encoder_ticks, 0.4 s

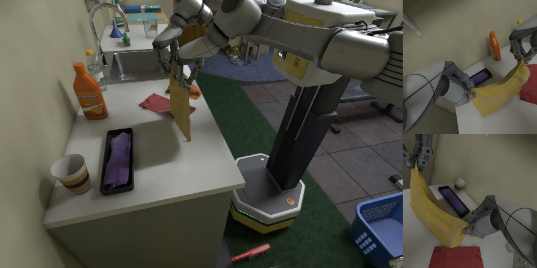R joints 83 51 -70 120 59 -72 72, 638 -35 1167, 1 6 -100, 94 35 3, 0, tips 17 43 135, 27 53 135, 8 55 137, -11 52 131. L joints 83 74 -70 132 65 -68 82, 607 167 1208, 2 -17 -98, -100 8 -4, 0, tips 18 -47 133, 26 -60 136, 6 -57 134, -11 -54 132. Torso joints 792. Base. Camera 738 733 1505, -23 -72 -66, -96 28 3
2993,2630,1252,3411,2721,1228,2865,0,17,43,135,27,53,135,8,55,137,-11,52,131,2996,2886,1257,3544,2786,1274,2985,0,18,-47,133,26,-60,136,6,-57,134,-11,-54,132,792,0,0,2048

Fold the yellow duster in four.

2989,2615,1248,3377,2717,1240,2846,0,20,67,126,22,40,130,6,45,132,-11,52,131,2970,2879,1248,3521,2758,1296,2971,0,19,-63,126,23,-48,131,7,-54,133,-11,-54,132,792,0,0,2048
